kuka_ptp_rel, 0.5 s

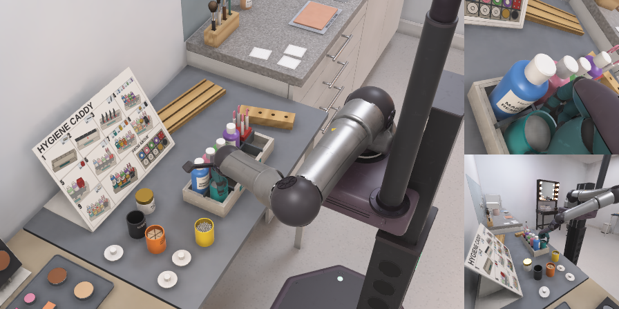R joints -85 87 -59 118 81 28 34, 424 95 95, 0 1 -100, 61 -79 -1, 31, tips 14 15 124, 15 78 125, 7 45 63, -10 43 56, -22 42 51. Torso joints 817. Base. Camera -170 1067 1357, 35 -61 -71, -87 -49 0

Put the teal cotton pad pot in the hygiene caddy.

PTP_REL {A1 0.07, A2 1.37, A3 1.02, A4 -0.70, A5 1.49, A6 -0.40, A7 -0.02}
GRIP(15.8)
